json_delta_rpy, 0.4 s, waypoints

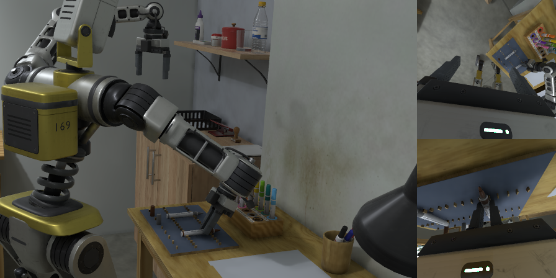R 347 -229 776, -42 27 -87, -53 -85 0, 14. L 487 129 1200, 0 0 -100, 0 -100 0, 110. Base. Camera -841 -1046 1400, 80 55 -23, 58 -81 6

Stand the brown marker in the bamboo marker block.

{"right": {"position": {"x": 7.7, "y": -2.4, "z": 23.0}, "rotation": {"roll": -1.6, "pitch": -2.3, "yaw": 0.0}, "grip": 0.00}, "left": {"position": {"x": 0.0, "y": 0.0, "z": -0.1}}}
